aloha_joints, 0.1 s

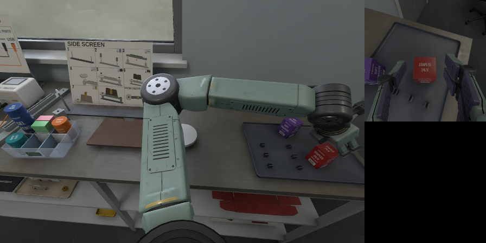R joints -14 101 78 120 102 59 -41, 546 -465 129, 20 -67 -72, -96 -28 0, 66. Torso joints 555. Base. Head 0 44. Camera 238 0 509, 72 0 -69, 0 -100 0
[-0.240, 1.758, 1.366, 2.097, 1.786, 1.030, -0.718, 0.55, 0.555, 0.000, 0.000, 0.000, 0.001, 0.766]

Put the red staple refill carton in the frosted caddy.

[-0.232, 1.752, 1.379, 2.091, 1.800, 1.025, -0.722, 0.55, 0.555, 0.000, 0.000, 0.000, 0.001, 0.766]
